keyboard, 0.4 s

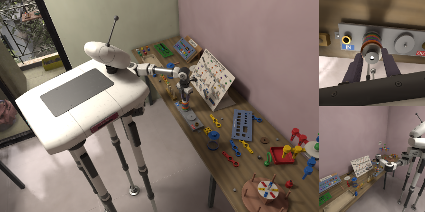R 69 1199 1273, 1 100 0, 66 0 -75, 38. Base. Camera 1334, -7 70 71, 100 10 0

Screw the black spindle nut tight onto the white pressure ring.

> d1 r1 q48
